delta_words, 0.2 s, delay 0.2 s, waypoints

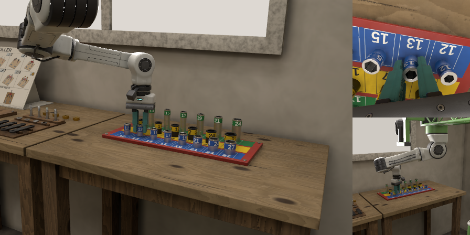R -112 327 1162, 0 100 -1, -100 0 8, 22. Base. Camera 356, 1 24 97, 100 -4 0

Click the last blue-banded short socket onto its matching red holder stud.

R down 15 tipaway 0 close 22 B500500500
